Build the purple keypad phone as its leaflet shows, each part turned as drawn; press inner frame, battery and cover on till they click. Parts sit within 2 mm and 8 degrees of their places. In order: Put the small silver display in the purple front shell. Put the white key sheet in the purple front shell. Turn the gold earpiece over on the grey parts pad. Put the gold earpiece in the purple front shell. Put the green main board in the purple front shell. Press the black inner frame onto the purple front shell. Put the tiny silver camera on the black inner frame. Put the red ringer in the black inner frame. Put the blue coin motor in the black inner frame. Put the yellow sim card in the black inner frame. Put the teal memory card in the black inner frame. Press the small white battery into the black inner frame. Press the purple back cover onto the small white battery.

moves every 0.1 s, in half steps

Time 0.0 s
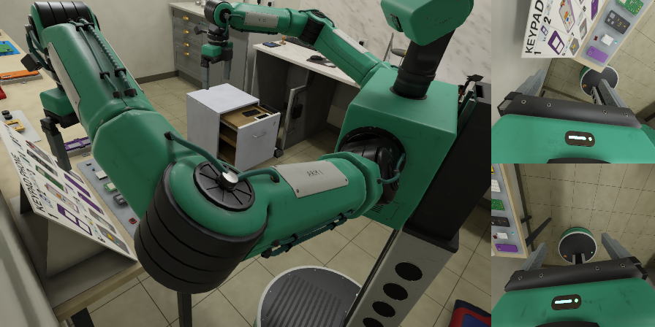C536 R484598500500600499553501585110e566554542 L436586369500600500553500585110e494552299

R504498501500500500460 L504498501
R525508517500504500460
R557526541500508500460
R582538560500512500479
R590540566500514500500
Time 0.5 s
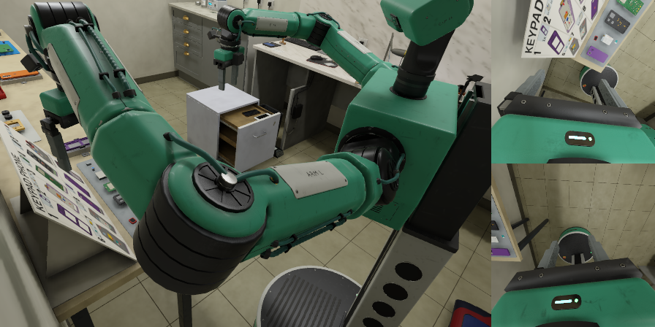C536 R496603508500600499559501581060e576557550 L436586370500600500553500585110e494552299

R590538563500514500500
R587538561500512500500e586520548 L501498498
R585538560500512500500
R587538561500514500500
R586540563500514500500
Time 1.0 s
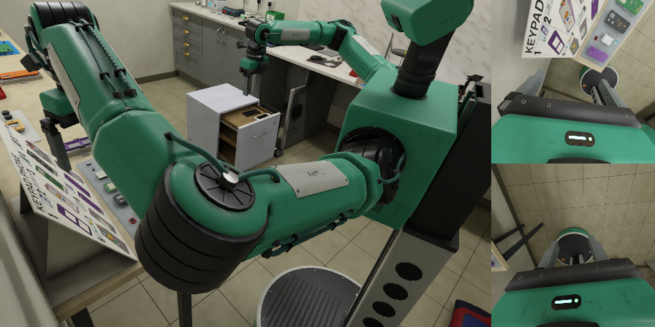C536 R519614524499600500568501573060e600563563 L436586369500600500553500585110e494552299

R587540564500514497500
R588540562500512497500
R587540561500512500500e596526515
R587540561500514500500e598522509
R587538561500514500500
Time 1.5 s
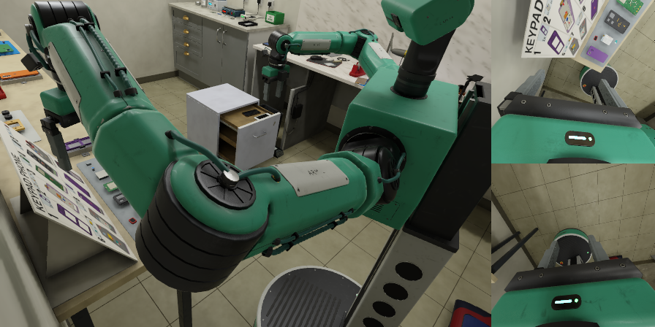C536 R541625541500600500576501564060e627571569 L436585369500600500553500585110e493552299

R566528545501510498500
R531514521
hold
R498498499500500500500
hold
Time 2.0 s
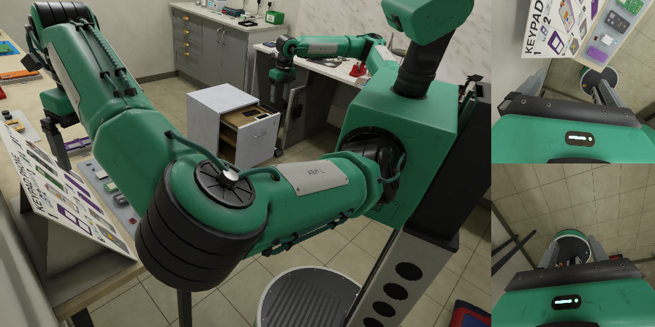C536 R547628545500600500578500562060e637574569 L436586370500600500553500585110e493552299

B500499502
B501496506
B503492513
B504488520
B505484526
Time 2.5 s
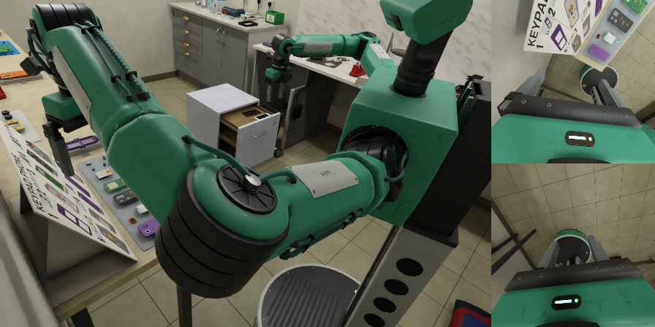C536 R542628546500600500576500565060e632574573 L439586366500600500549500587110e498552298

B507479532
B509475539
B510472545
B511469551
B512466556
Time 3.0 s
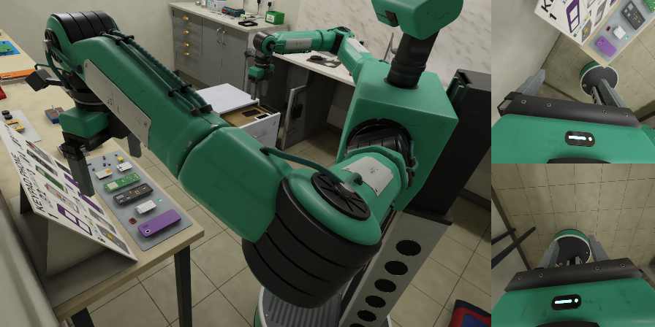C536 R524628548500600500564500577060e610574588 L450586354500600500534500594110e518552297

B514463562
B515460566
B516457570
B517454575
B518453577
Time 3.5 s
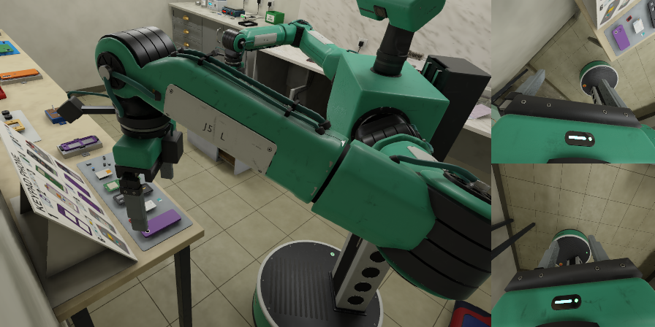C536 R494628545500600500543500590060e568574605 L472585339500600500509500600110e551552300

B519452579
B520449583
B520448586
B520448586
B521447587
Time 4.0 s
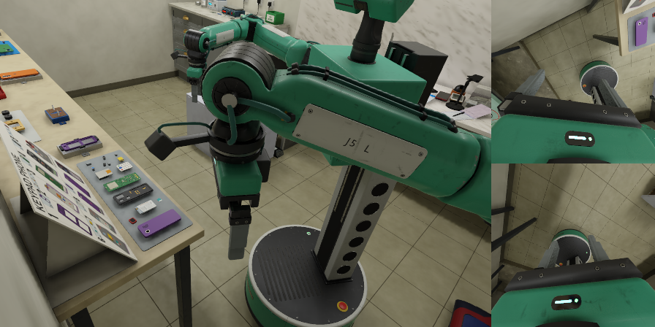C536 R461628532500600500513500599060e514574612 L503585329500600500479500598110e589552315

B521447588
B521447588
B521448586
B521447587
B520449584
